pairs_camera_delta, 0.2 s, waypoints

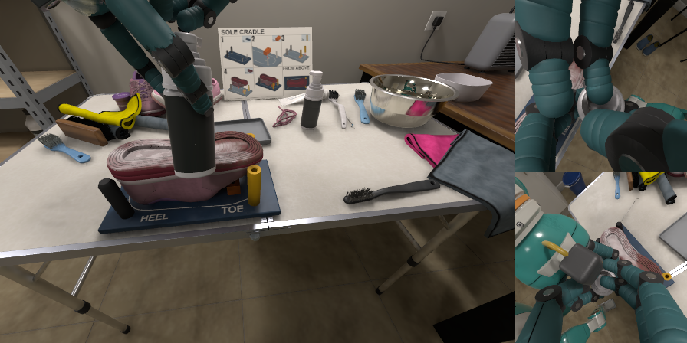R -72 -144 172, -58 63 51, 38 -35 86, 2, tips 0 -11 145, 12 10 147, -12 5 143. L -67 -75 204, 47 60 65, 54 39 -75, 25, tips 0 21 144, 12 -19 145, -12 -23 146. Base. Head -6 41. Camera 295, 0 -75 -66

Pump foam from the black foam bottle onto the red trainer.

R: position x=+0 y=-9 z=-11 rotation rx=-0.5 ry=+0.2 rz=-0.4 grip=+4 thumb thumb_x=+0 thumb_y=+0 thumb_z=+0 index index_x=+0 index_y=+0 index_z=+0 middle middle_x=+0 middle_y=+8 middle_z=+4 | L: position x=-1 y=-7 z=-3 rotation rx=+0.4 ry=+0.1 rz=-0.3 grip=-15 thumb thumb_x=+0 thumb_y=-19 thumb_z=-8 index index_x=+0 index_y=+12 index_z=-4 middle middle_x=+0 middle_y=+17 middle_z=-5
